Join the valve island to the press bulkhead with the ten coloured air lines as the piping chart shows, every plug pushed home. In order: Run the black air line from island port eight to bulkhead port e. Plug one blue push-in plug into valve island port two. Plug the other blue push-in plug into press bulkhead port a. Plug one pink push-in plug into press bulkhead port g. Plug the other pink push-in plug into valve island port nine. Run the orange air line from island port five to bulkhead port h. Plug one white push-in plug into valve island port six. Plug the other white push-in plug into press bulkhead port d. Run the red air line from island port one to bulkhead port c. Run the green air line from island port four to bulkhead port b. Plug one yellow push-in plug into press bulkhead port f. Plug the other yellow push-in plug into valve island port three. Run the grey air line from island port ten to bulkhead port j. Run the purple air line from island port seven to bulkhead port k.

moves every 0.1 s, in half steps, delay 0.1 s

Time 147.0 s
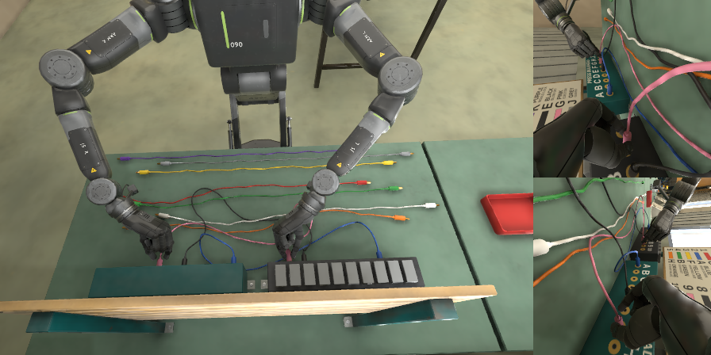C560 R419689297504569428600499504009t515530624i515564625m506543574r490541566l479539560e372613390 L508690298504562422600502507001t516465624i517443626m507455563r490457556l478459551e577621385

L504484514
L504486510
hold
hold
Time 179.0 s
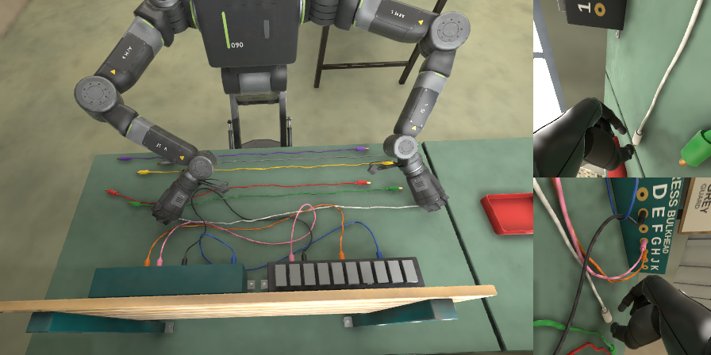C560 R413696332429569512482498402009t515529624i515564625m506543574r490540566l479539559e388625381 L620696338572570499499502600009t515470624i515436625m507456575r490459566l479461560e612615421

hold
hold
R498508502 L496504500498496498500
R498516502 L496512500498494498500
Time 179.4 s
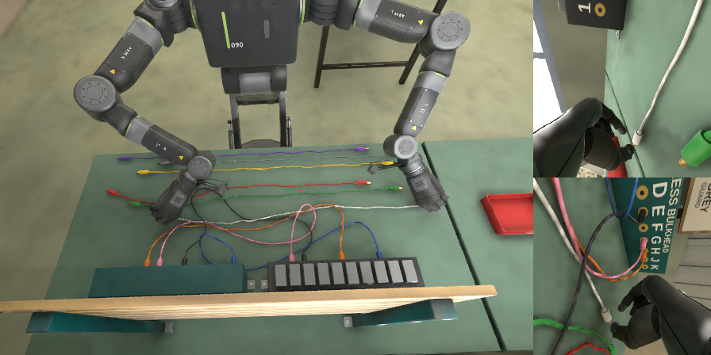C560 R412696332429569512482498402009t515529624i515564625m506543574r490540566l479539559e388625381 L620696338572570499499502600009t515470624i515436625m507456575r490459566l479461560e612615421

R498520502 L496518500
R498520502 L498518502
R498516502 L498514502
R498510502 L498510502
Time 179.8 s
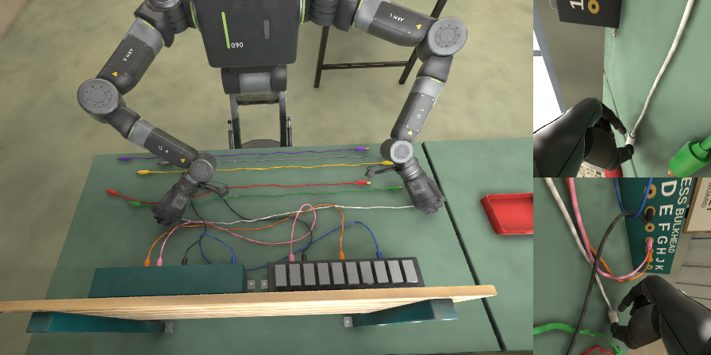C560 R412700332429569512482498402009t515529624i515564625m506543574r490540566l479539559e389628381 L620700338572569501497502600009t515470624i515436625m507456575r490459566l479461560e611617419

R498504502 L498504502
R500502502t500502500i500499500 Lt500497500i500502500
Rt500505500i500497500 L500498502t500495500i500505500
R500502502 L500500502
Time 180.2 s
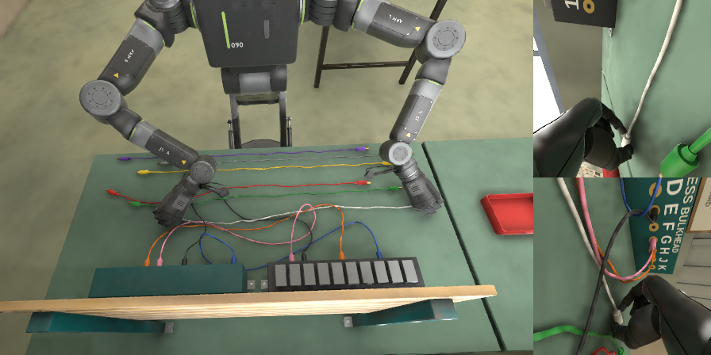C560 R412702332429569512482498402009t515530624i515564625m506543574r490540566l479539559e389629381 L620701338572569501497502600008t515470624i515437625m507456575r490459566l479461560e610618418

R498500500t501505500i501496500 Lt501495500i501505500
Rt501504500i500496500 Lt501499500i500501500
R498500502t501504500 Lt502493498i501507498m500500499r500500499l500500499
Rt501503499 Lt502487495i502513495m500500497r500500497l501500497
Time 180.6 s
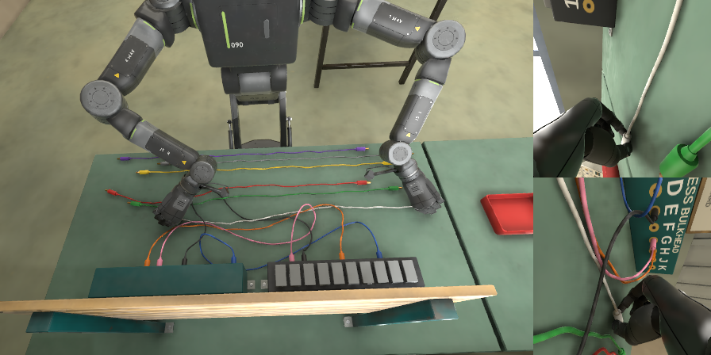C560 R412702332429569512482498402003t514534625i515561626m506543574r490540566l479539559e389629381 L620701338572569501497503600003t514466625i515440626m507456575r490459566l479461560e610618418

Rt502509497i502492497m500500498r500500498l500501498 Lt503483494i503517493
Rt503515494i503485494m500500497r500500497l500500497 Lm500500497r500500497
R498500502500498498500t502516494i503484493m500500497 Lt502483495i503517494m500500497r500500497l501500497
Ri503483494m500500497r500500497l501500498 Lt502483494m500500497
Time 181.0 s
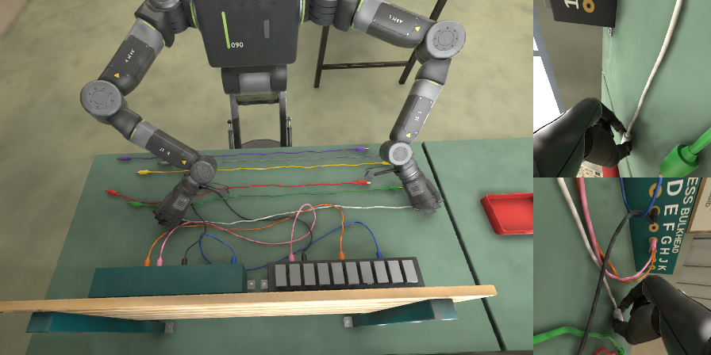C560 R412702332429569511482498402001t515536624i516560625m506544573r490540565l479539558e389629381 L620701338572569501497503600001t514465624i516442625m507456572r490459563l479461557e610618418

Ri502484495m500500497r500500497l501501498 Lm500500497r500500497
R500498502500500500500t502520492i503479492m500500497l501501498 L498496502t503478492i504522491m500500497r500500497l500500498
R500494500t503522491i504478490m500500497r500500497l500500498 L498492500t503477491i504523490m500500497l500500498
R500484496500498500500t502515495i503484494m500500497l500500498 L496484496500502500500i505524489m500500497r500499497l500499498
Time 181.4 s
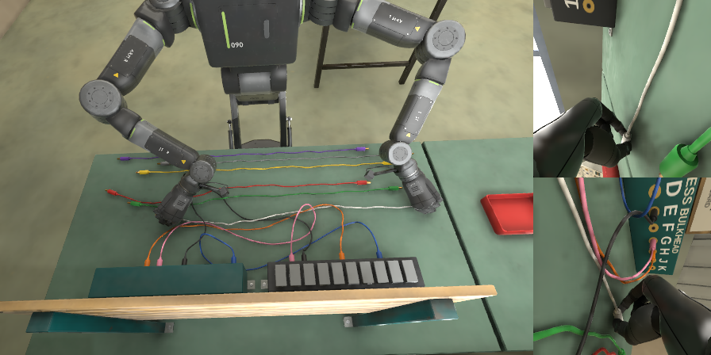C560 R412702332429569511483498401000t514536624i516559625m506544569r490540561l479540555e389629382 L620701338572569501497502600000t514464624i516442625m507456567r490460559l479461554e610618418

R500474492500494500500t502509497i502491497m500500497r500500497l500500498 L494472492500506500500t503483494i502517493m500500497
R502466488500490500500m500500497l500501498 L490464488500510500500t504490497i501511496m500500497l500499499
R505460484500484500500t501510497m500500497r500501498e488468500 L487460484500514500500r500499499l500499499
R507460480500476500500l500501499e484464501 L483458477500520500500m500499498
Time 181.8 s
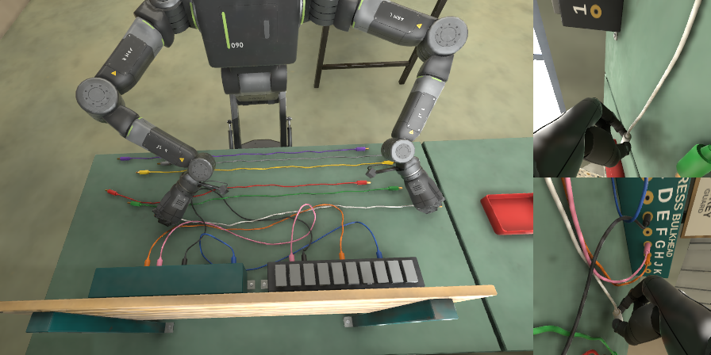C560 R413696329428569507488498401001t515536624i516559625m506544565r491540558l479540552e387624381 L618696335572569497502502600001t514465624i516441626m507456564r490459557l479460552e611616420

R507460478500470500500e478466505 L479460475500528500500r499499499l500499499
R505462476500466500500m500501499r499501499l500501499e472468511 L473460473500532500500
R505462476498464500500e472468513 L473460473500532500500
R509464476498462498500t502512496i501489496r499501499 L469462475498534500500
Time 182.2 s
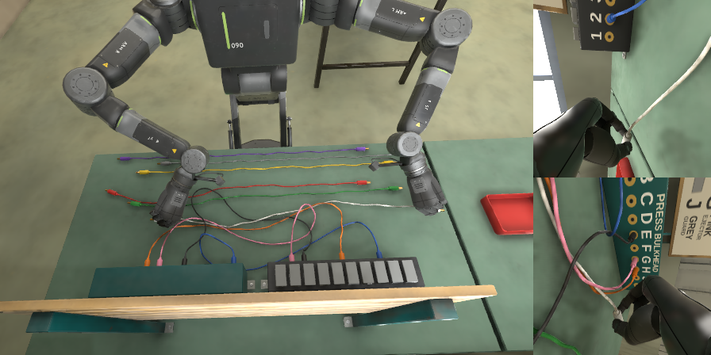C560 R415689324428569493508498400001t514535624i516559625m506544564r490541557l479541551e383619382 L615689330571569485519502598002t515465624i517441626m507455562r490458556l478459551e613613422

R511470476500462500500t502510497i501491497r500502499 L463470477498534500500r500499499l500499500
R515476478500462500500t501512496i501489496 L453476476500534500500t502487496i501513496e500486500
R519484481500462500500t502514495i502487495 L443482478500534500500t502489496i501511496e496484490
R521488483500462498500t502516494i502485494 L435490480500534500500e494494488
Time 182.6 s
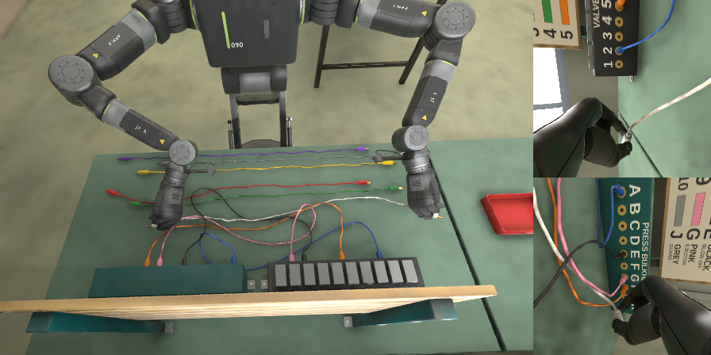C560 R418683318433569474534498406002t515535624i516559625m506545563r490543556l478542551e378614386 L607683324565569468542502591002t515465624i516441626m507455562r490457556l478458551e613610424

R522496487500462498500t503519493i503483493 L427496482500534500500e493498484
R527494485498462498500t503521492i504480492 L422494483500532500500
R524500487500462500500t503523491i504478491 L422498483500534500500
R525496485500462500500 L423496481500534500500
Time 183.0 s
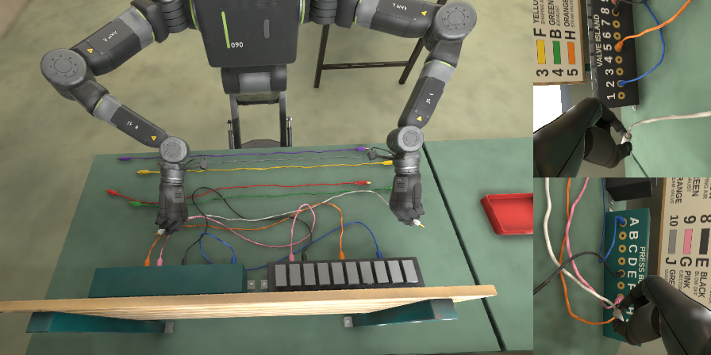C560 R423682314443569457559498419001t514536624i517559625m506545563r490543556l478542551e375612388 L592682319556569454563502578002t514465624i516442625m507455562r490457556l478458551e612609420

R525496485500462500500i501478490 L425496482500534500500
R525498485500462500500t505522491 L425496482500534500500
R523498485500462498500e498490502 L427496482500534500500
R525498485500462498500e502488498 L425498482500534500500
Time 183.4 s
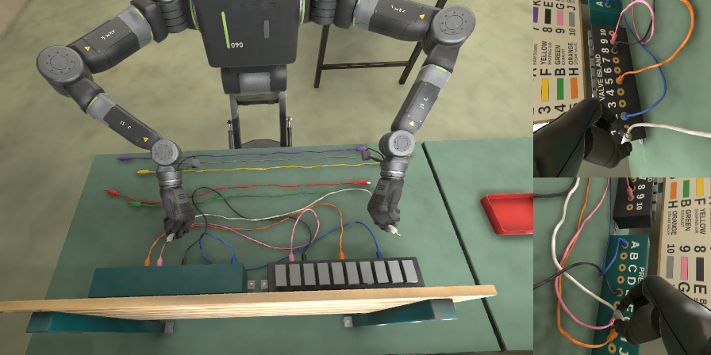C560 R429682310456569443578499438000t512537624i517559625m506545563r490543556l478542551e373611390 L576682314543569442580501560002t514465624i516442625m507455562r490457556l478458551e609608414

R525496485498462500500t507522491 L425498482500532502500
R527500485500462500500 L423498481500532502500
R525500483500462498500 L425498482500534500500
R525500483500462498500 L425500482500534500500
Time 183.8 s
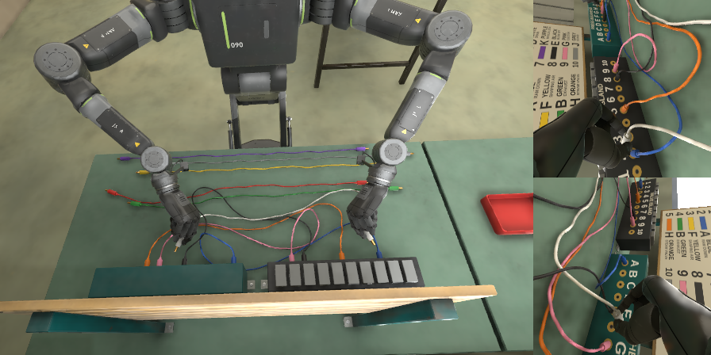C560 R435682306473569433592498462000t513536624i516559625m506545563r490543556l478542551e373608389 L559682309527569433592502539002t514465624i516442625m507455562r490457556l478458551e603607406

R525500485500462500500 L425500482500534500500
R525502485500464500500 L430504484500532500500
R521506483500468500500t506519493i503482493 L439508482500530500500
R515512484500474500500t505517494i502484494 L454514485500524500500
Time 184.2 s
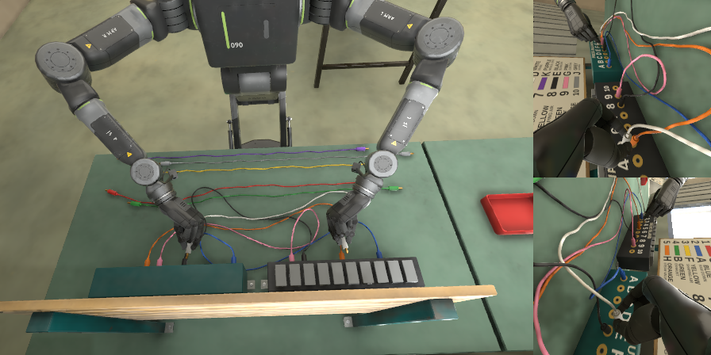C560 R441682302493569428599498488000t514536624i516559625m506545563r490543556l478542551e377606386 L543683305510569429599501516002t514465624i516442625m507455562r490457556l478458551e595605397

R510516488500480500500t505510497i501491497m500500499 L468516487500518500500
R506516492500488500500t504509497 L482514491500512502500
R504512496500492500500t502510497 L492512496
R500508498t500510497 L500508498
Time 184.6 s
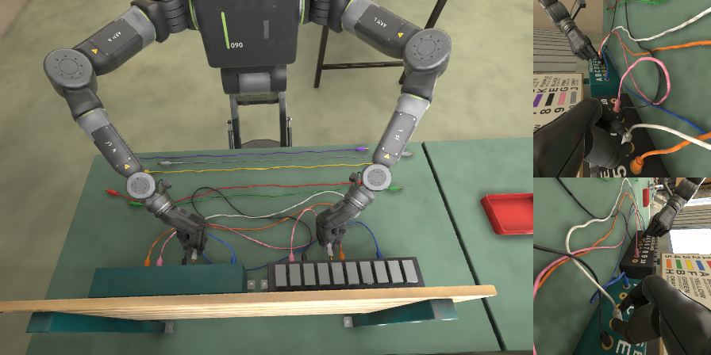C560 R444686298504569428600498504002t517536624i516559625m506545562r490543556l478542551e381609383 L535687301500570428600502501002t514465624i516442625m507455562r490457556l478458551e589609392

hold
hold
hold
hold
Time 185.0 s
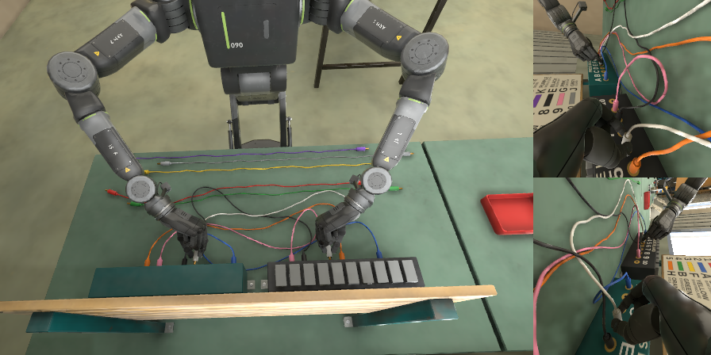C560 R444687298505569428600498505002t516535624i516559625m506545562r490543556l478542551e381610383 L535688301499569428600502501002t514465624i516442625m507455562r490457556l478458551e588610391

hold
R502498502 L502498504
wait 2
R500496502 L500498502
hold
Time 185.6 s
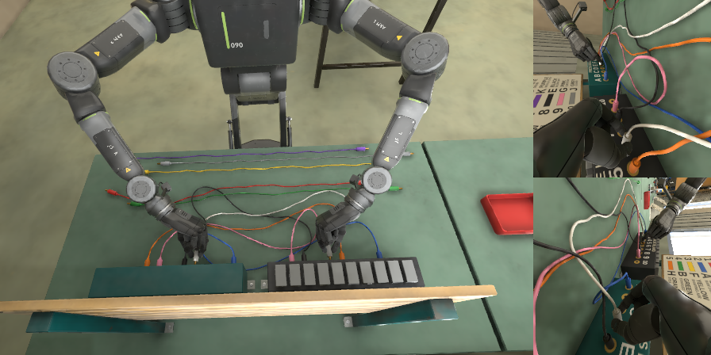C560 R445687298505569428600498505002t516535624i516559625m506545562r490543556l478542551e381610383 L536688301500569428600502501002t514465624i516442625m507455562r490457556l478458551e589610392

Rt499510497
R500500502 L500500502
R502506502 L500506500500502498500
R502508498 L500508498
R502506494 L500506494
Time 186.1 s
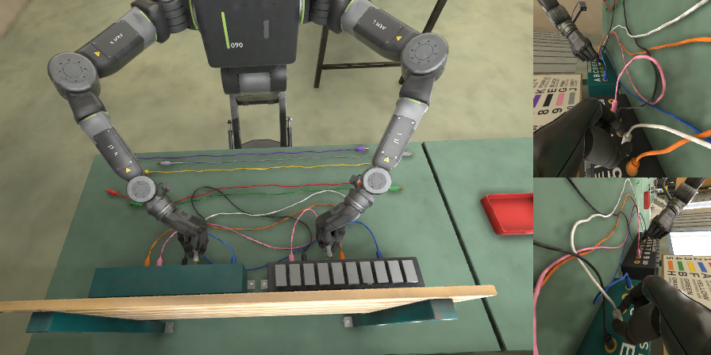C560 R445688298505569428600498505002t515535624i516559625m506545562r490543556l478542551e382610383 L536688301499569428600502501002t514465624i516442625m507455562r490457556l478458551e588610391

R500500492 L500502492
R500498494 L500498494
R500498496 L500496496
Rt501511496i501489496
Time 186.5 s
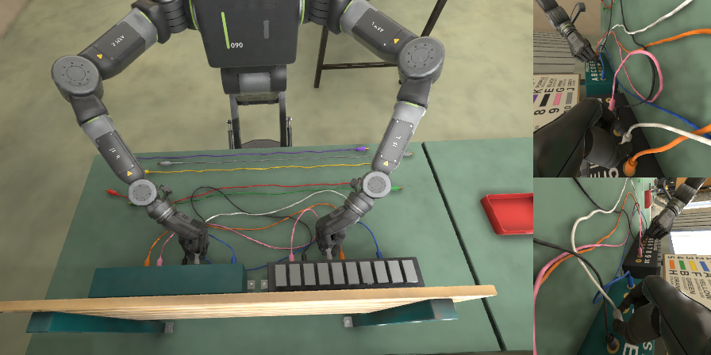C560 R445689296505569428600498505002t515535624i516559625m506545562r490543556l478542551e383611382 L536690299499570428600501500002t515465624i516442625m507455562r490457556l478458551e587611390

Rt501514495i502487495
Rt501516494i502485494 Lt502489497
Rt501519493i503483493 Lt502487497i502512496
Rt502522491i504479491 Lt503484495i503516494
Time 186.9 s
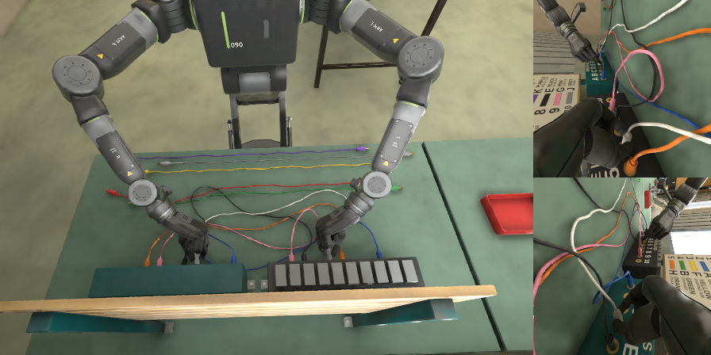C560 R445689296505569428600498505001t515536624i516559625m506545562r490543556l478542551e383611382 L536690299499570428600501500002t515465624i516442625m507455562r490457556l478458551e586611390

R498496496t502523491 L502498496t502481493i503518493
Lt502479492i503520492
R500498496i502478490 L500498496t502477491i503523490
R500498496 Li504524489
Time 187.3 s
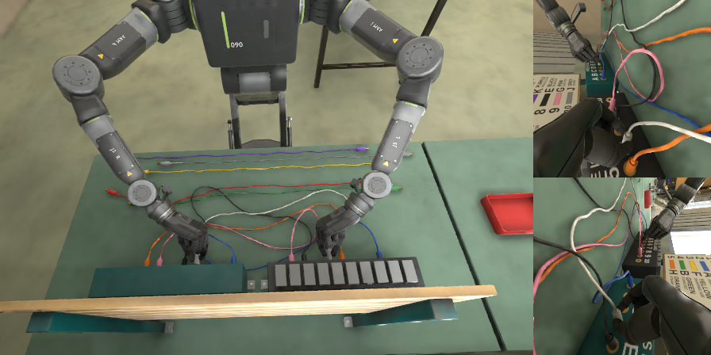C560 R445689296505569428600498505001t515536624i518559625m506545562r490543556l478542551e384611382 L536690299499570428600501500001t516464624i516442625m507455562r490457556l478458551e586611390

hold
Lt502477491
Rt506521492
Rt509521492
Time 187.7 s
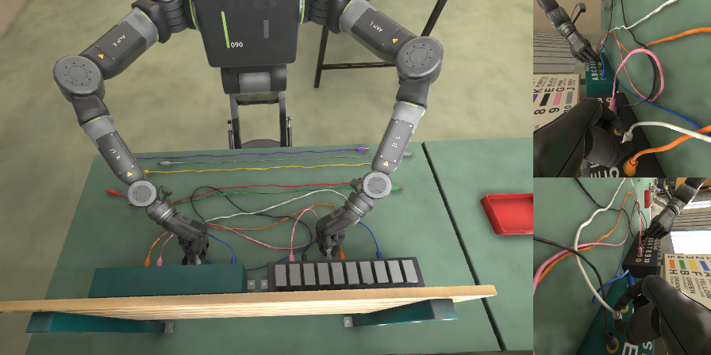C560 R445689296505569428600498505000t511538623i523557625m506545562r490543556l478542551e384612381 L536690299499570428600501500001t516464624i518442625m507455562r490457556l478458551e586611390

Rt511517494i497482492
Rt512521492i498479490 L502498498
R500498498 L502498502
R498496494t513523491i502480491 L500498504
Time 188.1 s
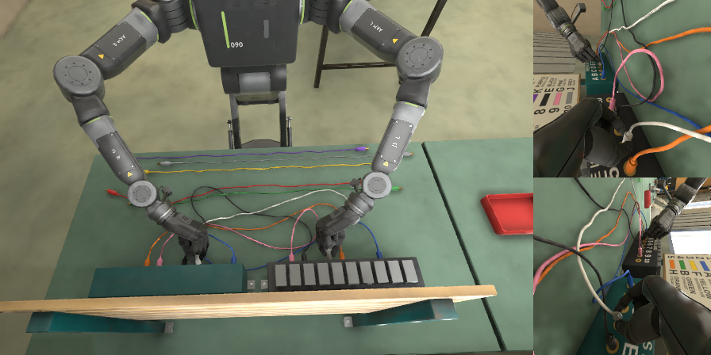C560 R445689296505570428600498505000t510537624i518557625m506545562r490543556l478542551e384612381 L536690299499570428600501500001t516464624i517442625m507455562r490457556l478458551e586611390

R496496490t510524490i503482492 L500498508
Lt503483494i501517493
Rt503525489 L498498506t504490497i500511496
Rt499522491i504481492
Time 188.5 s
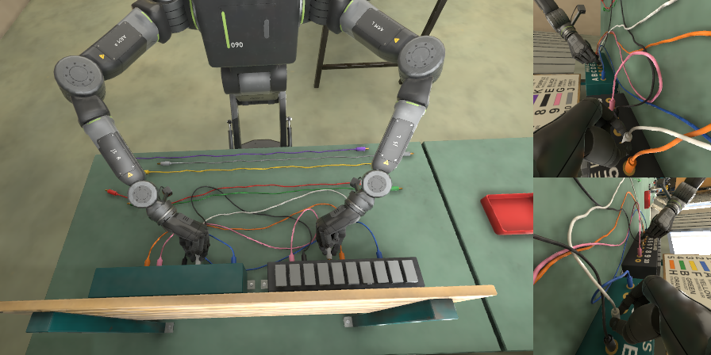C560 R445689295505569428600498505000t522537624i516557624m506545562r490543556l478542551e384611381 L536690300499569428600501500001t514464624i516442625m507455562r490457556l478458551e587611390

Rt496521492
Lt502488496
Rt496513495i499488495
Rt497515493i498485493
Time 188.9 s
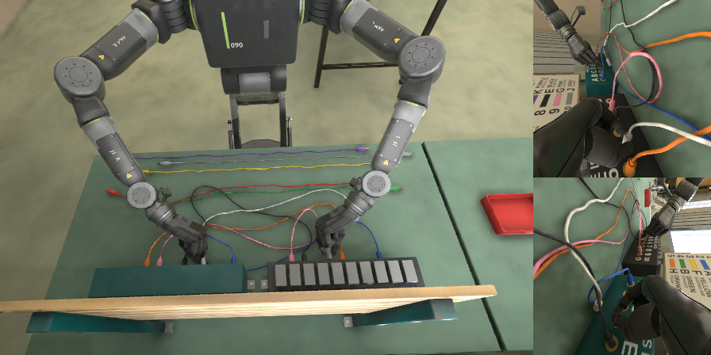C560 R445689294504569428600498505000t521543622i521553623m506545562r490543556l478542551e384612381 L536690300499570428600501500002t516465625i516442625m507455562r490457556l478458551e587611391

Rt495496502i495505502m500499512r500497510l501497509
Rt496498502i499502502
Ri500501502
Rt499502501i500497501l500500502
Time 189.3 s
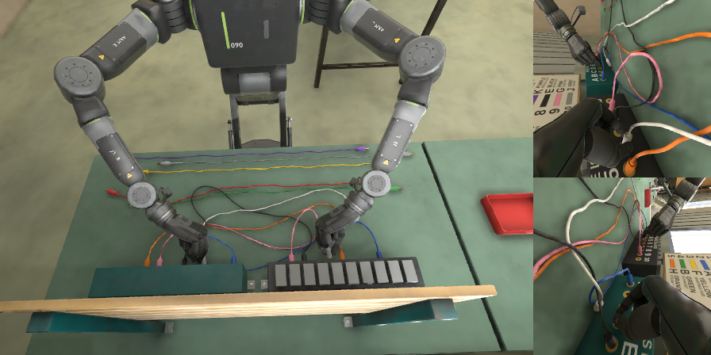C560 R445689295505569428600498505000t515541624i516556625m507543573r490540565l479539559e384612381 L536690300499569428600501500002t516465624i516442625m507455562r490457556l478458551e587611391

Ri501495500
Rt500507498i501492497
Rt501517494i503482493m500500497r500501498l500501498
Rr500500497l501500497
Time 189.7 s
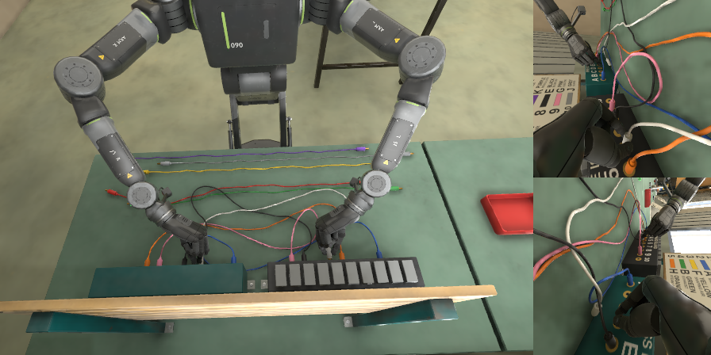C560 R445689295505569428600498505000t515542625i516553626m506544574r490540566l479539559e384612381 L536690300499569428600501500002t516465624i516442625m507455562r490457556l478458551e587611391

Rt501507498i501493498m500500497r500500497l501501497
Rt501504498i501495498m500500497r500500497l501500497 L498496504
Rt501503498i501496498m500500497r500500497 Lt501488496
Rm500500497r500501498l500500498 L498496500
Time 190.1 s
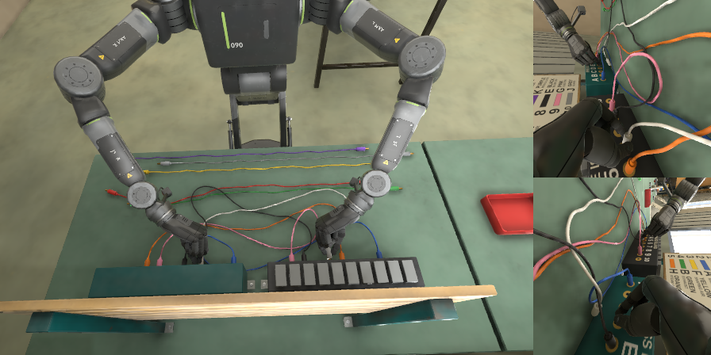C560 R445689295505569428600498505000t514543625i516553626m506544570r490540562l479540556e384612381 L536690300499570428600501500002t516465624i516442625m507455562r490457556l478458551e587611391

Ri501496499l500501499 L498496498500500502500
L498496496
L500496494
Rm500500501
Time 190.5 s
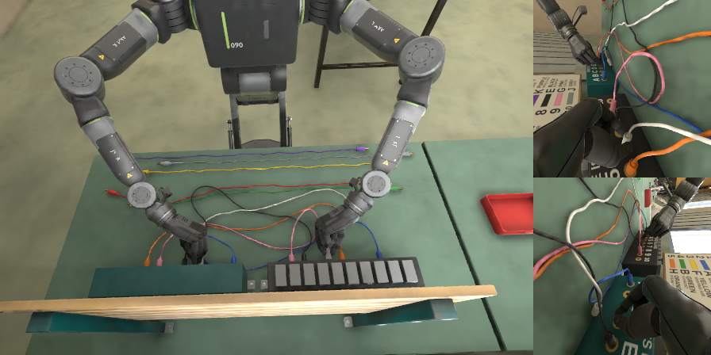C560 R445689295505569428600498505000t515542624i517554626m506544567r490541560l479540554e384612381 L535689299499570428600502500002t515465624i516442625m507455562r490457556l478458551e587611390

hold
hold
L500498502
L500498500
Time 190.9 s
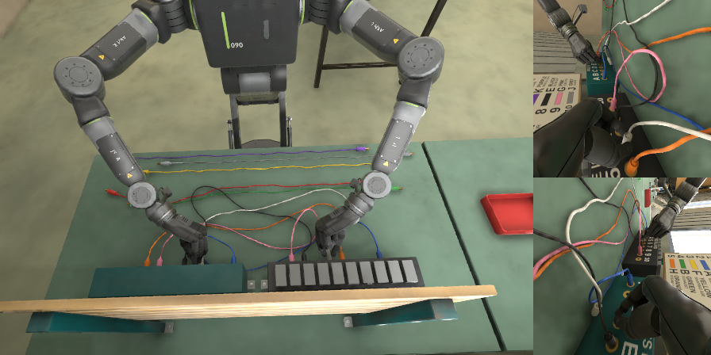C560 R445689295505569428600498505000t515542624i517553626m506544568r490541560l479540554e384612381 L535689299499570428600502500002t515465624i516442625m507455562r490457556l478458551e586611390

L500498494
Rt501503499i501496499 L500498490
L500498488t500487496i502512496
L502496488t499485495i502515495
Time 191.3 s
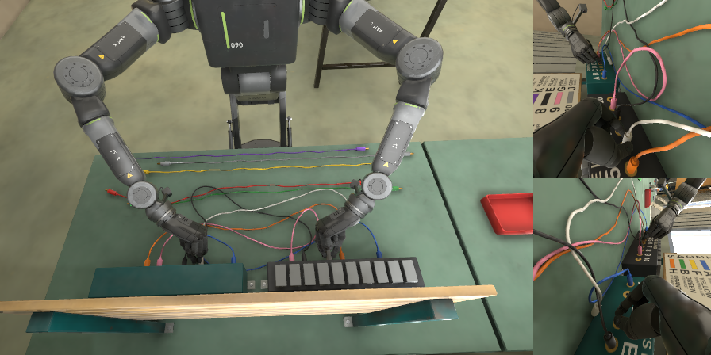C560 R445689295505569428600498505000t515542624i517553626m506544568r490541560l479540554e384612381 L535689298499570428600502500002t516465624i516442625m507455562r490457556l478458551e585611389

L502496488t499482494i503517494
L502498492t500480493i504519492
Ri500497499 Lt500478492i504521491
Lt500476490i503524489
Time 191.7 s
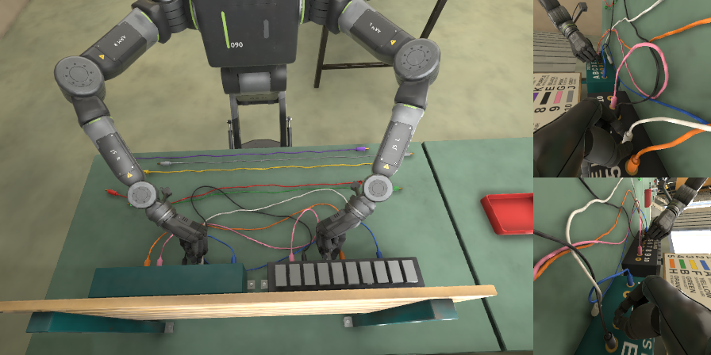C560 R445689295505569428600498505000t515542624i517553626m506544568r490541560l479540554e385612381 L535689297499570428600502500001t516465624i517442626m507455562r490457556l478458551e584612389

hold
L500498494i503523489
Lt500478491i502522490
L500498500t500480493i502520492
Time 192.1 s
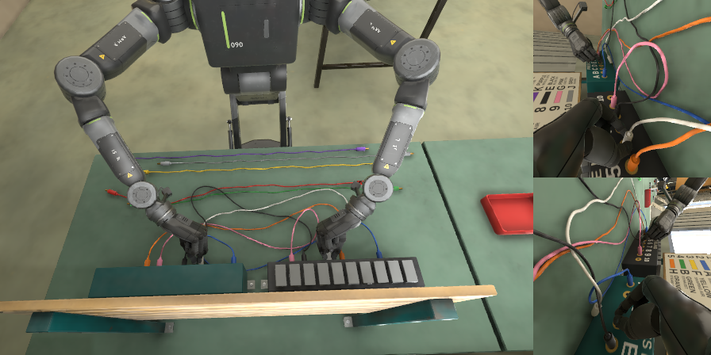C560 R445689295505569428600498505000t515542624i517553626m506544568r490541560l479540554e385612381 L536689297499570428600502500001t516464624i517442625m507455562r490457556l478458551e584612389

L500498504t500486495i501514494
Lt500495498i500505498
Lt501500500i501500500
L500496502t501501500i501499500
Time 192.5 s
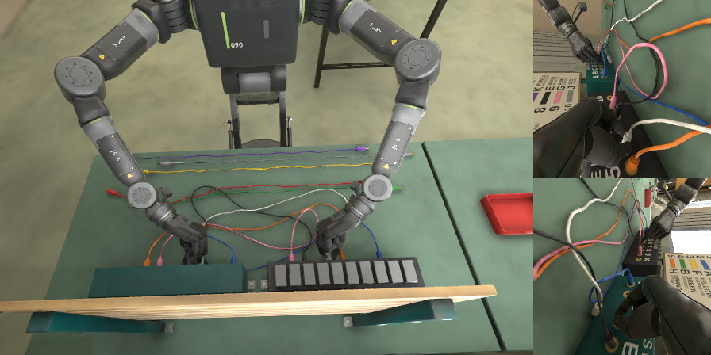C560 R445689294504569428600498505000t515542624i517553626m506544568r490541560l479540554e384612381 L535689297499570428600502500002t515465624i516442625m507455562r490457556l478458551e585611389

Lt501501500i500499500
Lt500502500i499498500
Rt500503498 Lt500503500i499497500
Lt500503500i500497500
Li500498500m500501503r500502502l500501502
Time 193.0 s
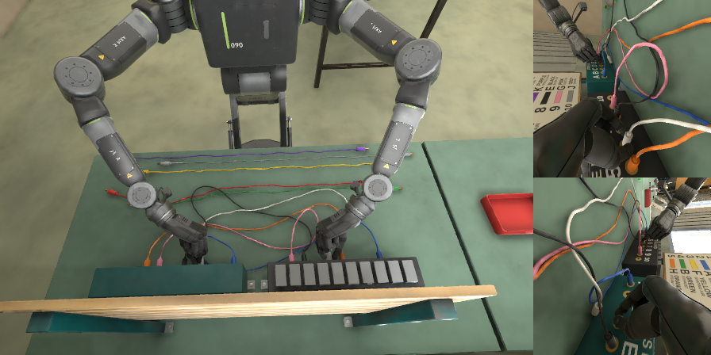C560 R445689295505569428600498505000t515541624i517553626m506544568r490541560l479540554e384612381 L536689297499570428600502500007t515469624i516438626m507455562r490457556l478458551e585611389

Lm500500504r500501504
L500498506i499499500m500501506r500503505l501502505
L499500526r500501506l502503504
L499502546t500497500i500503500m499501508r500501507l501502506
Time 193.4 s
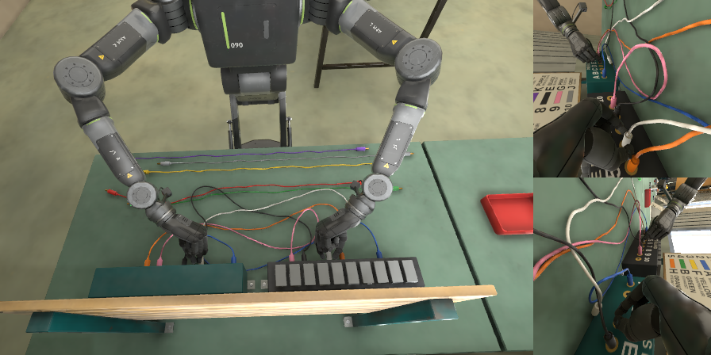C560 R445689294505569428600498505000t515541623i517553626m506544568r490541560l479540554e384612381 L535689299499570428600502500009t515470624i516436626m507456568r490460561l478460555e587611390

L499502536t500495500i500506500
hold
Lt499496500i500506500
L498498498t500496500i501506500
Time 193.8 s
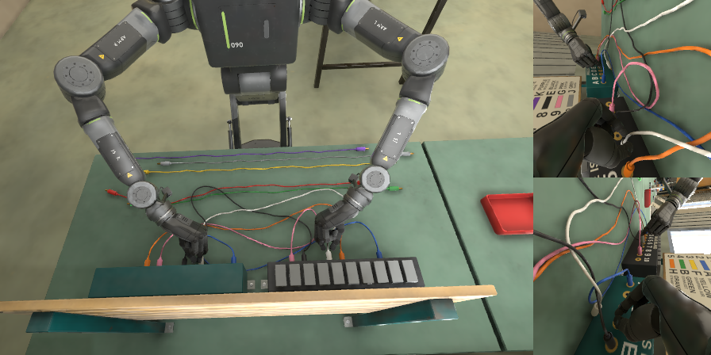C560 R445689295504569428600498505000t515541623i517553626m506544568r490541560l479540554e384612381 L535690303499569428600502500001t515465624i516442626m506456574r490460566l479461559e590611393

Lt500496500i501506500
Rt500504499 L500498498t500496500i501506499
L500496494t500496500i501507498
L502494488t500495500
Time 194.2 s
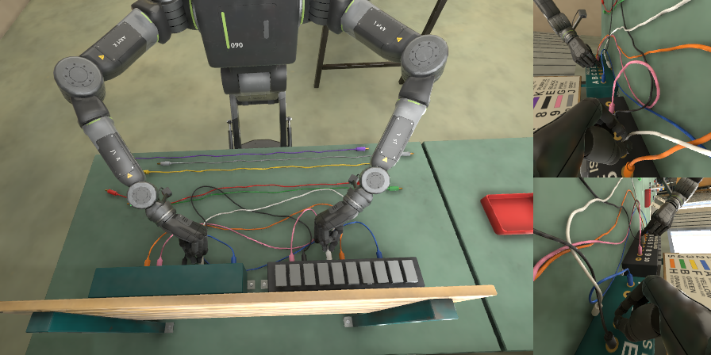C560 R445689295505569428600498505000t515541623i517553626m506544568r490541560l479540554e384612381 L535690302499570428600502500000t515462625i517447626m506456574r490460566l479461559e589611392

L503494484i500502500
L503494482t500493498i501507498r500500499
L505494478t500488495i502513495m500500497r500500497l501499498
L505494476t499483494i503518493
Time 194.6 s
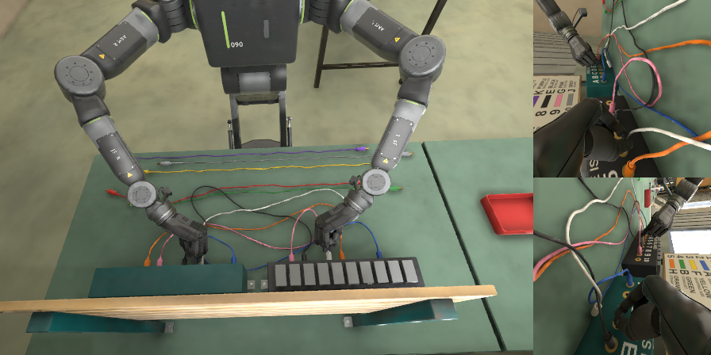C560 R445689295505569428600498505000t514541623i517553626m506544568r490541560l479540554e385612381 L535690301498570429600502500000t518461625i517447626m506456574r490460566l479461559e588611391

L505492474m500500497r500500497l501500497
L505492474t499484494m501500497r500500497l500500498
L507494478m501500497l500500498
Lm500500497r500500497l500500498
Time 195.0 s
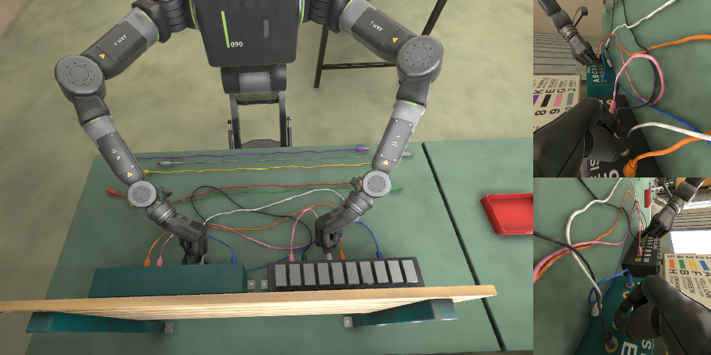C560 R445689295505569428600498505000t514541623i517553626m506544568r490541560l479540554e385612381 L535689300498570429600502500000t517460625i517449625m506456570r490460562l479461556e586611390

Lm500500497l501499498
Lm500500497r500499497l501499498
Lm500500497r500499497l500499498
L504496488t499485495i502514494m500500497l500500498
L504498504t499486495i502513495r500499498l500499498
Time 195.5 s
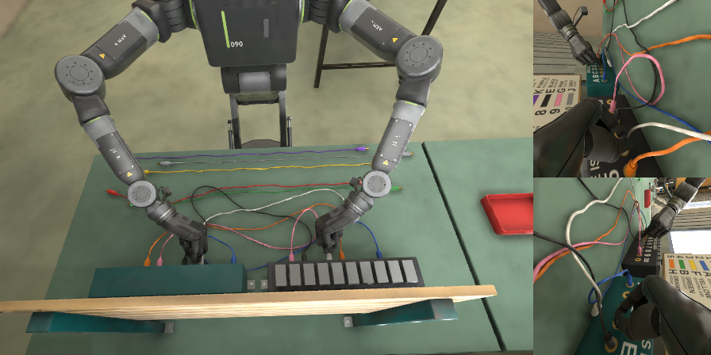C560 R445689295505569428600498505000t514541623i517553626m506544568r490541560l479540554e385612381 L535689300498570429600502500000t517460625i517449625m506456565r490459558l479459553e586611390

L502498510t499487495m500499498
L502500510i502513495r500499499l500499499
Lt499488496i502511496r500499499
Lt499491497i501508497r499498499
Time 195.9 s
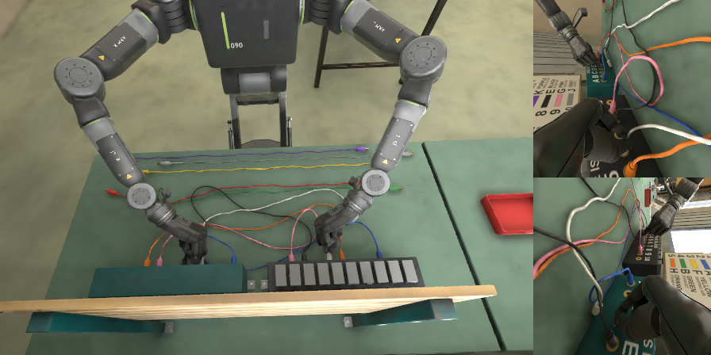C560 R445689294504569428600498505000t514541623i517553626m506544568r490541560l479540554e384612381 L535690301499570428600502500000t517461625i517450625m506455563r490458556l478458551e588611391

Lt499490497i502509497r499499500
Lt499488496i502511496
L500498504i502512496
hold
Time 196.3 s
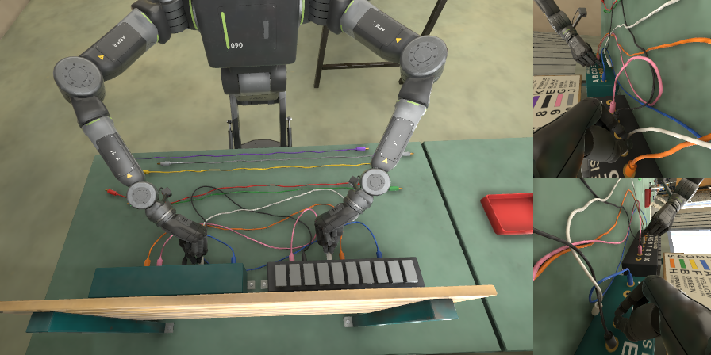C560 R445689294505569428600498505000t514541623i517553626m506544568r490541560l479540554e384612381 L535690301499569428600502500000t517461625i517449626m506455563r490457556l478458551e588611391

hold
L502496504t499493497i501506498m500500503r500500502l500501501
L502496502t499502499i500495500m500501506r500501504l501501503
Lt498508499i498487500m500503509r501502508l501503506
